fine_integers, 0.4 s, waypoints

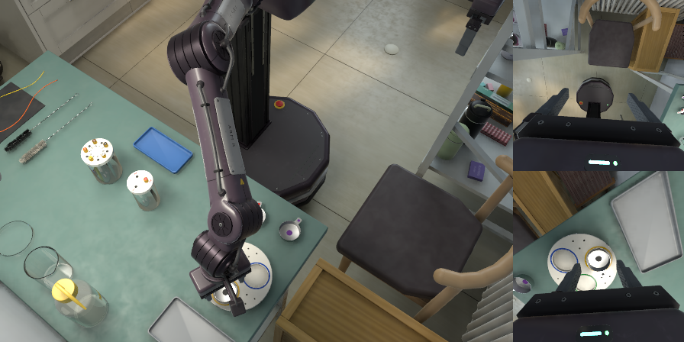R 377 -717 900, -1 1 -100, -41 -91 0, 66. L 532 -7 1146, 0 0 -100, 0 -100 0, 110. Camera 603 -897 1853, -30 40 -86, 81 59 -1
37728,-71739,90012,-30666,6577,126,6624,53175,-678,114635,-31397,15,14,11000

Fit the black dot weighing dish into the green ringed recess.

37648,-71624,87449,-30687,6567,74,6624,53181,-682,114619,-31407,11,9,11000
